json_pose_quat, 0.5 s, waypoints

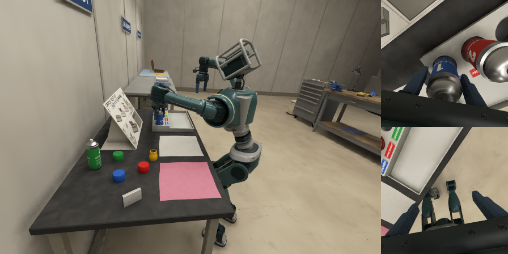R 334 -112 277, 0 0 -100, 0 -100 0, 110. L 490 179 98, -1 1 -100, -7 -100 -1, 66. Base. Camera -279 1066 541, 46 -80 -40, -85 -53 8
{"right": {"position": [0.334, -0.112, 0.277], "rotation": [0.001, -1.000, 0.000, 0.000], "gripper": 0.110}, "left": {"position": [0.490, 0.179, 0.098], "rotation": [0.003, -0.999, 0.033, 0.003], "gripper": 0.066}, "base": [0.000, 0.000, 0.000]}

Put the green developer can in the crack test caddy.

{"left": {"position": [0.487, 0.192, 0.175], "rotation": [0.004, -1.000, 0.012, 0.000], "gripper": 0.079}}
